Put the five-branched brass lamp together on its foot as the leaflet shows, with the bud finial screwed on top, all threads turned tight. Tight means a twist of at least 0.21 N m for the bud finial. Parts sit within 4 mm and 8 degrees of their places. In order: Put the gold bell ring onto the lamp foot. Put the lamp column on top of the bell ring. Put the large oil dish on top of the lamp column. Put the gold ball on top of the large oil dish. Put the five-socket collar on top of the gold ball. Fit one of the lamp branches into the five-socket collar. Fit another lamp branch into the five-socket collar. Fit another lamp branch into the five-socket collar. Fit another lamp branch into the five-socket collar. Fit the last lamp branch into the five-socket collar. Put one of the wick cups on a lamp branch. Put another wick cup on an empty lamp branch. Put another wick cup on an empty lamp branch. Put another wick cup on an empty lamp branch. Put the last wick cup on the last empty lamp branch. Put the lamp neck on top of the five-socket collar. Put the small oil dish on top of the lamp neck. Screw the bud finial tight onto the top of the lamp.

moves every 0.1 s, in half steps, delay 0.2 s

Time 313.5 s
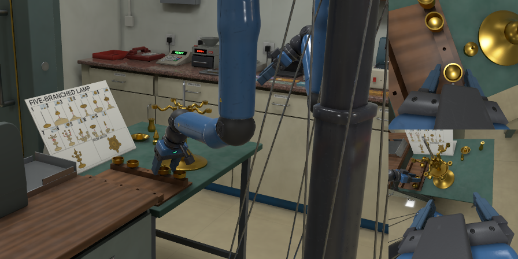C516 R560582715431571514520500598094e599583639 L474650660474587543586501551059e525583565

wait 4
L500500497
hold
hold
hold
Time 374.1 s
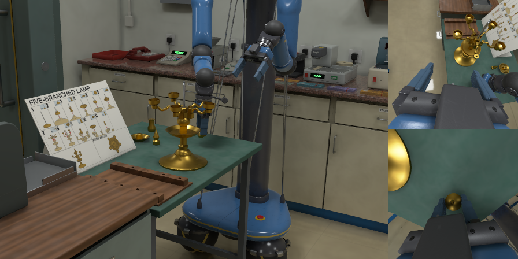C516 R509648761504600500477501597039e507578840 L547581725449571451431500572094e601583816

R502502501500536453500
R501500498498538453500
R500500497495538454500
R498500496490538453500
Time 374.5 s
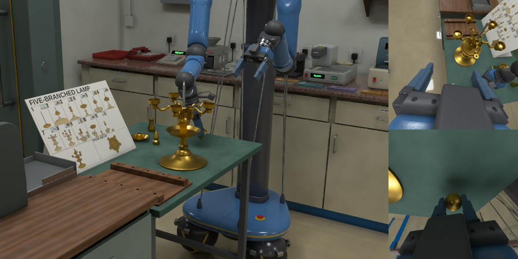C516 R509648761539592497506500600039e501577840 L547581725449571451431500572094e601583816

R498500496488538453500
R498498493485536456500
R496498492483532462500
R497500495485528469500
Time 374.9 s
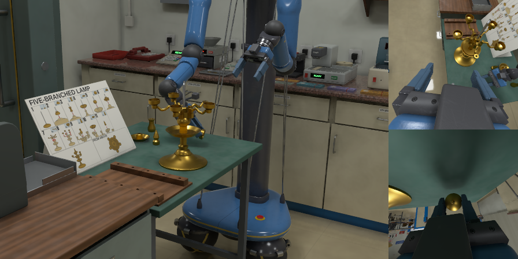C516 R508648760565572476534500594039e498579845 L547581725449571451431500572094e601583816

R498500496490520478500
R498500496493512486500
R500504497495506493500
R500508500
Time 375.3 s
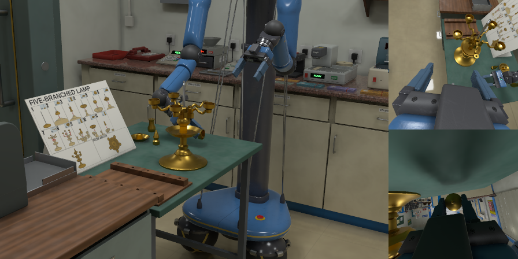C516 R508648759573554457551500586039e497579847 L547581725449571451431500572094e601583816

R502514501
R502520501
R500524500
R500524500
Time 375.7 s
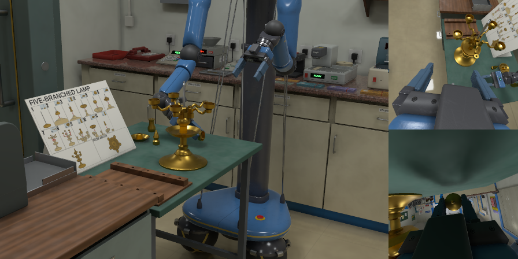C516 R508651759573552455552500585039e496579846 L547581725449571451431500572094e601583816

R500516500
R500510500502500501519
hold
R500500500500500500500
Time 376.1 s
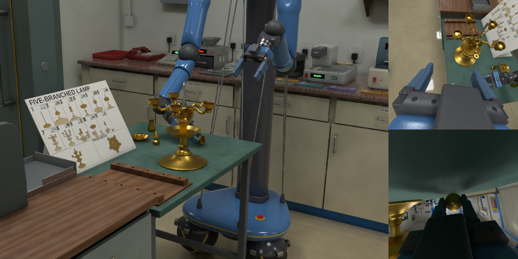C516 R508655759573552455552500585039e494577842 L547581725449571451431500572094e601583816

hold
hold
hold
hold
